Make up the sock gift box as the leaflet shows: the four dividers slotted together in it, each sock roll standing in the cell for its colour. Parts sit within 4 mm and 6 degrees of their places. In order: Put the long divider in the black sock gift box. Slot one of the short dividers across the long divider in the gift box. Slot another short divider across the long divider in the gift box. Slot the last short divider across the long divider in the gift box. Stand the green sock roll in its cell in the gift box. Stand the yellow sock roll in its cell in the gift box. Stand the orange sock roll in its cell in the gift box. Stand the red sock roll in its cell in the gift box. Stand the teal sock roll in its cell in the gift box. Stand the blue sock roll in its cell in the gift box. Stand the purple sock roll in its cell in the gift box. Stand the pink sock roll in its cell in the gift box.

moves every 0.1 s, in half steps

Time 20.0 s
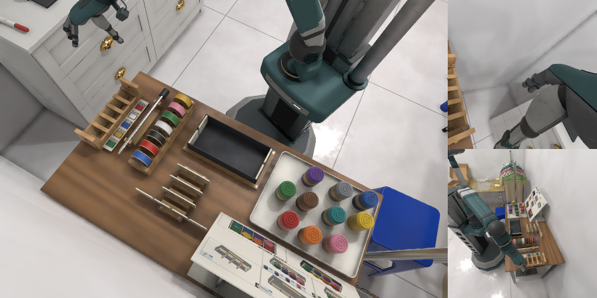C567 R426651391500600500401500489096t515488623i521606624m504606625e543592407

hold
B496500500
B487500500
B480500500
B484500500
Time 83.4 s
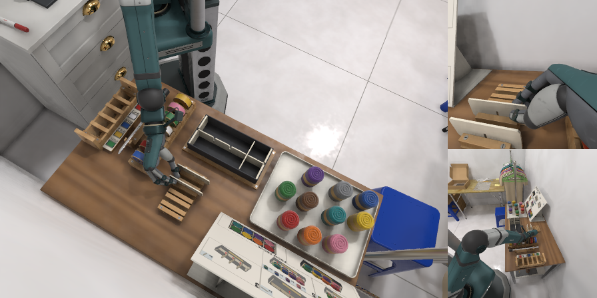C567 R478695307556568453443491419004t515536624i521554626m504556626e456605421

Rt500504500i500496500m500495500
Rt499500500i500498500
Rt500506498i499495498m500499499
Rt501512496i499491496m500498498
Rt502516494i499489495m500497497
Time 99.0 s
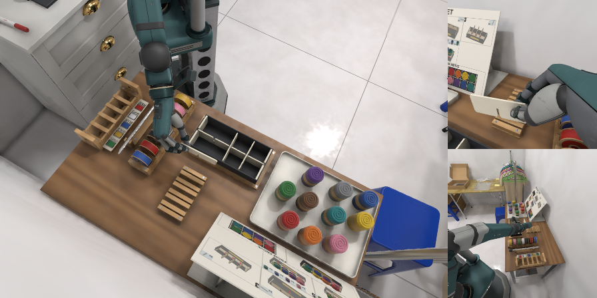C567 R488671324552579468457492410000t516540624i521553625m505552625e456590443

R538492550507472525500
R539496548507472525500
R537496546505472524500
R536498543503472525500
R535496542503470525500
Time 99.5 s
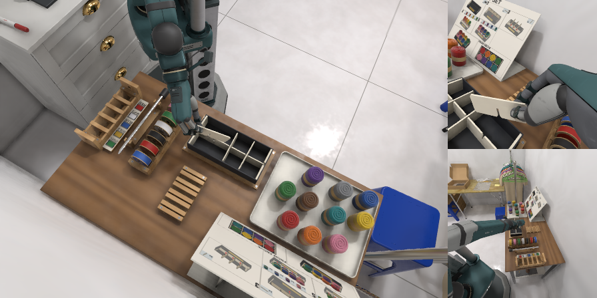C567 R497670338538591483483489402000t516540624i521553625m505552625e457587451

R533496542501470524500
R532498539500470522500
R530502536499472519500
R528506533498476516500
R519518523497482512500
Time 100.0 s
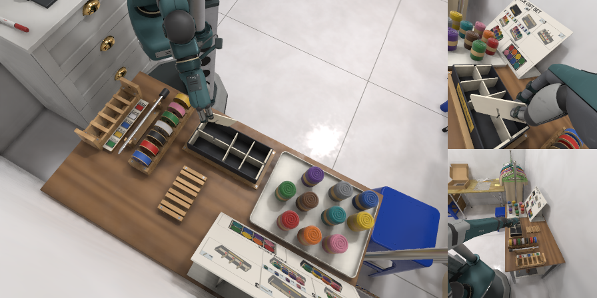C567 R504671348522597490512487402000t516540624i521553625m505552625e457586456

R510532513499490508500
R506530500499490508500
R504520495497486514500
R501510492494480519500
R499506491495476524500
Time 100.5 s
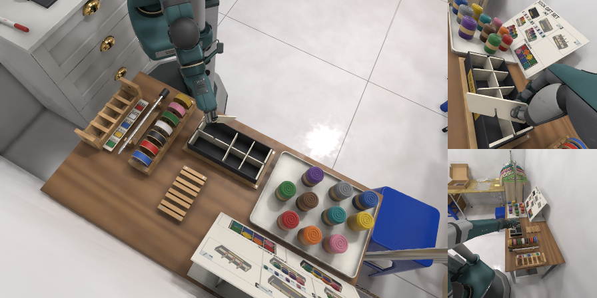C567 R505677348512599489527487405000t516540624i521553625m505553626e459587452

R500504489492474525500
R500504489490472524500
R500504489488472523500
R501506487488474523500
R503506488486474523500
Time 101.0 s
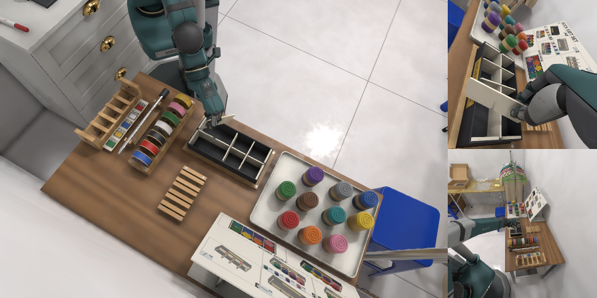C567 R504678345494598481553487416000t515540624i521553625m505553626e460588449

R502506490485474522500
R502508490485474522500
R502508490483474521500
R505508489481476520500t502515494m500492495
R504508491479476519500
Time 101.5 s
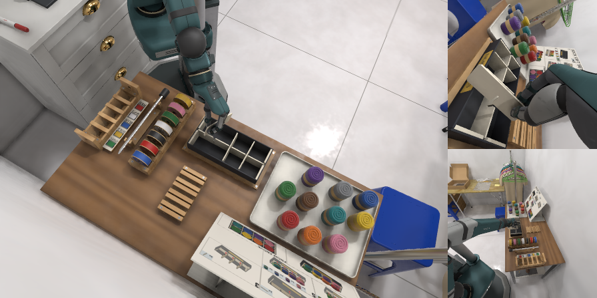C567 R505680342481591463574488433000t516540624i521553625m504553626e462589448

R504510491479476519500
R505512489477478519500
R504514491475478518500
R503514493473480517500
R505514493472482516500
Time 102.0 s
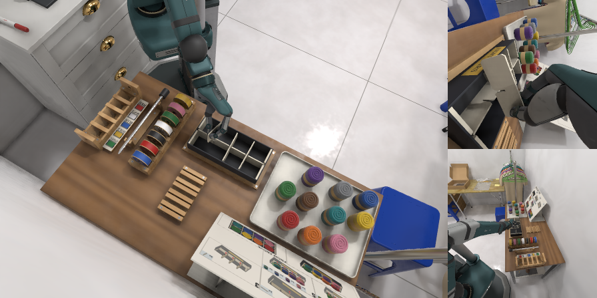C567 R506682338476576440587490453000t517540624i521553625m504552625e463590446

R506514492472482516500
R503514493472486515500t499515494m500494497
R502512494476488512500
R502510496482492508500
R501506498487496505500
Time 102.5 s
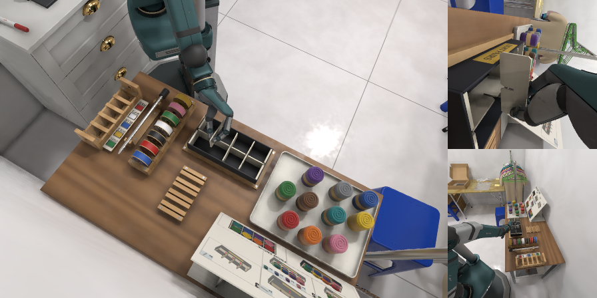C567 R507685336477558422594491466000t517540624i521553625m503552625e465592442

R501492498
R499480497500500500500
R490480492505504498500
R485488485513508495500
R487494484513508495500
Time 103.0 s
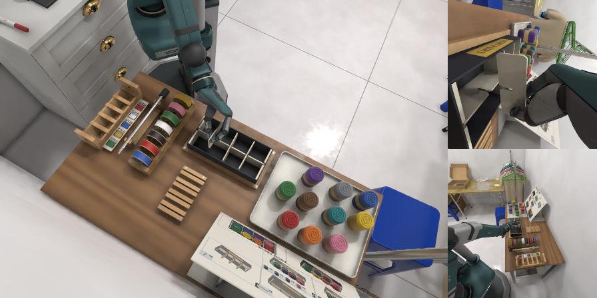C567 R506682335476558422593491465000t517540624i521553625m503552625e464591443

R489498489508506497500
R493500495
Rt498515495m501494498
hold
hold
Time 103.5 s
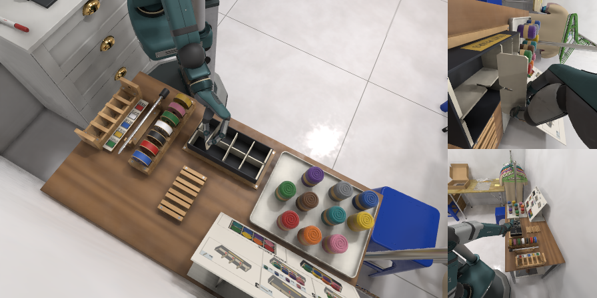C567 R504682333475562426592491461000t516540624i521553625m504552625e464591442

R498502499502500501500
R498504499506500502500
R498506499508500506500
R496506500510498508500
R496504500508498507500
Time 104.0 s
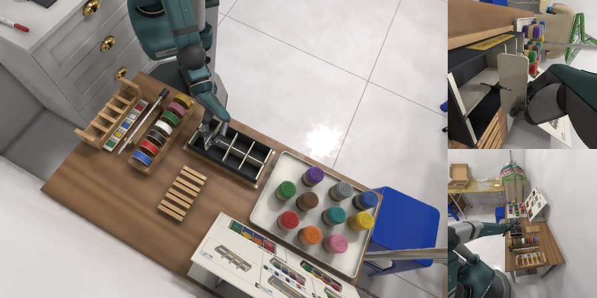C567 R504683333473565429592497461000t516540625i521553625m504552625e464592442

R498504499507500505500
R498508499
R498514499502500501500
R500518500
R502520501
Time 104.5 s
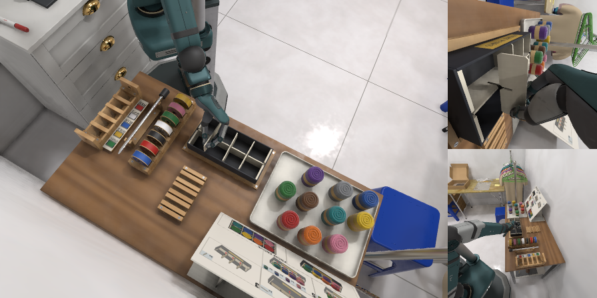C567 R503686332471567431592500461000t516540625i521553625m504552625e464593440

R501520503t497515494
R499518502
R500510500
R500504500
hold
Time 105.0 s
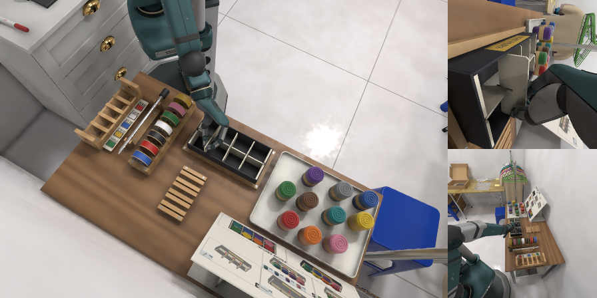C567 R503690333471567431592500461000t516540624i521553625m504552625e465594439

hold
R500506500
R502512501
R502520501
R500524500
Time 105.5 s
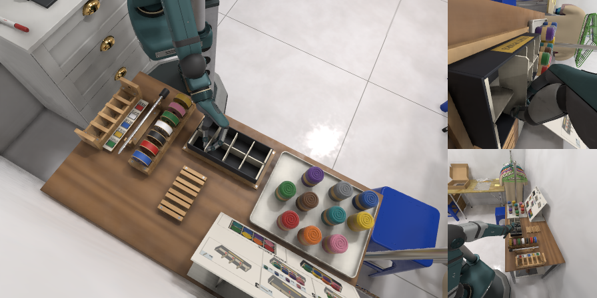C567 R504693333471567431592500461000t516540624i521553625m504552625e466595437

R501522498
R503516499t498511495i500493497m501495497
R503510499t499504499i500497499m500498499
Rt500499500i500501500m500501500
Rt500497500i500504500m500504500
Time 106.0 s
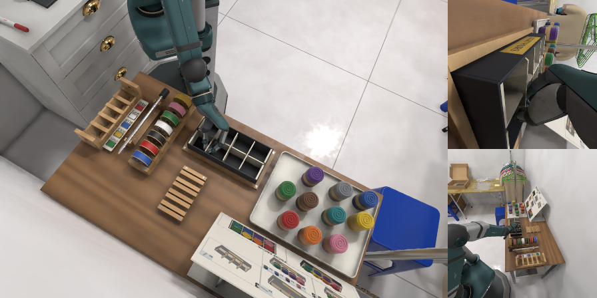C567 R504696332472567431592500461000t516538625i521554625m504552625e467596435

Rt500496500i500506500m500506500
Rt499492500i500510500m500511500
Rt499494500i500511500m500508500
Ri500510500
Rt500499500
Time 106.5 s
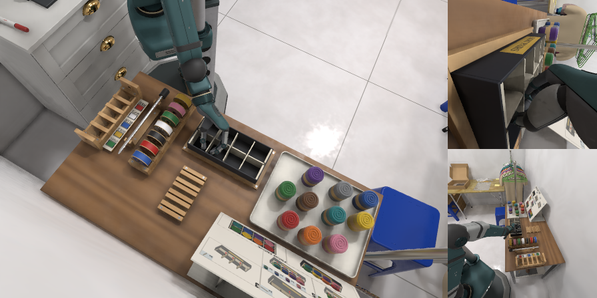C567 R504696332472567431592499461018t515531625i520565625m504563625e467596435

R497502501i501505501
Ri501502501
R500492500
R500480500i501499500
R497456501
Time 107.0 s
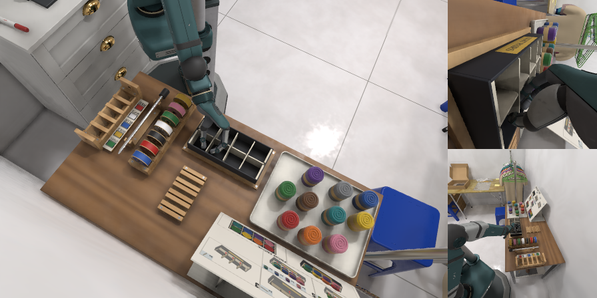C567 R504693332472567431592500462020t515531625i521567625m504563625e466595436

R497432503t500495500i500501500m500505500
R492416514501502498500t500483500i500513500m500517500
R484410528502504494500t500480500i500517500
R475414546503508493500m500515500
R468420558506510490500m500508500
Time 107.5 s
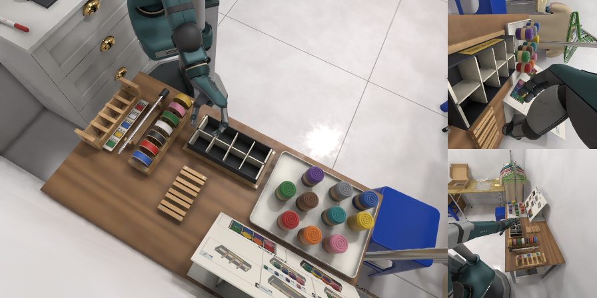C567 R500671340472569434591496458055t515512625i522583625m504581625e460587452

R465426564506510490500
R465428564507512488500
R468434558507512488500
R471444551506510492500
R477462536505508493500
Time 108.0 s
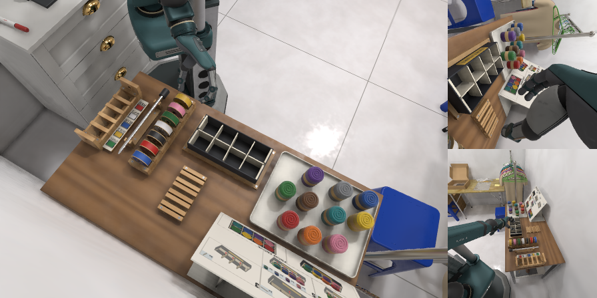C567 R492654356474575440586490450059t515510625i522584625m504584625e450582474

R485476522
R492488510501502498500
hold
hold
hold
R500500500 B499500498
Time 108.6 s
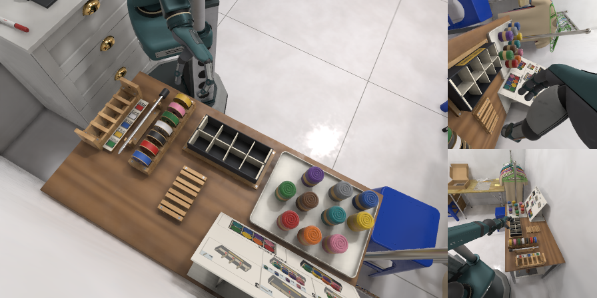C567 R491652358474576441585489448059t515510625i522584625m504584625e448582479

B496500490
B490500477
R500500500 B484500464
B480501453
R498500499 B476501443
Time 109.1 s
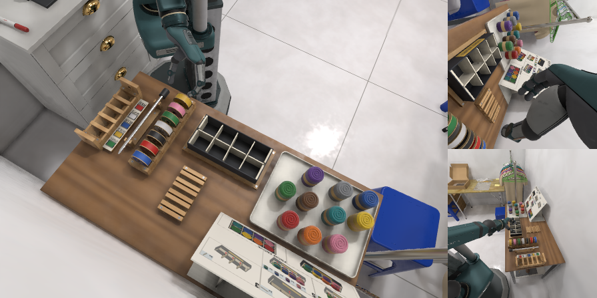C567 R484652358468576444579489440059t515510625i522584625m504584625e454582482

B472502435
B469502429
B468502425
B467502424
R497500501 B467502423
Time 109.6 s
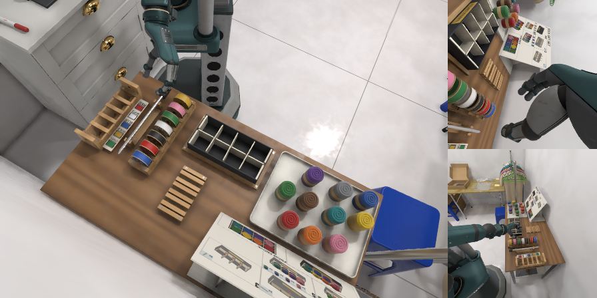C567 R467652360455576453563489423059t515510625i522584625m504584625e470582488

B468502426
B470502431
B473502438
B477501447
R500500500 B481501457
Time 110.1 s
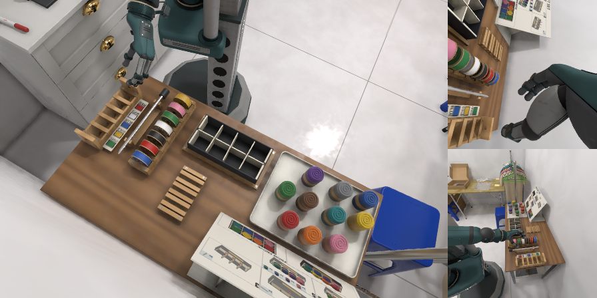C567 R450652367444576467539489409059t515510625i522584625m504584625e486582490

B486501467
B491501480
R500500500 B495500493
B492500500
B482500501
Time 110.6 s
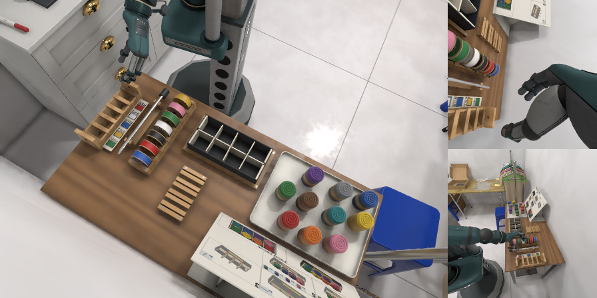C567 R447652370442576471533489406059t515510625i522584625m504584625e492582490

B469500501
B458500502
B449500502
B442500501
B437500501
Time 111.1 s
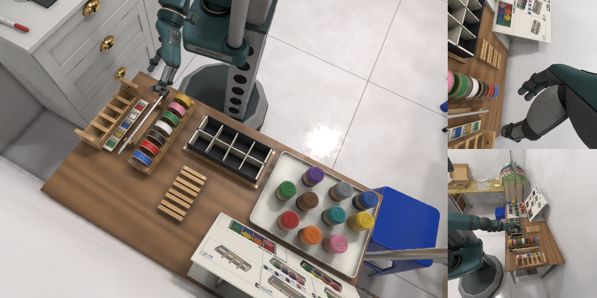C567 R470652362442576471533489406059t515510625i522584625m504584625e514582482

B436500501
B437500501
B440500501
B446500501
B454500501
